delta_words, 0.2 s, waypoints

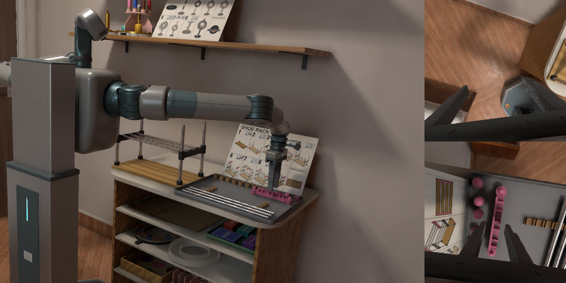R 314 541 1607, 0 100 0, -54 0 -84, 44. L -703 341 1999, 0 100 0, 99 0 -13, 128. Base. Camera 602, 2 22 98, 100 -8 0

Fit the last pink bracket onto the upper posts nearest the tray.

R left 2 down 19 near 2 close 10 L right 0 tipaway 0 B500500500
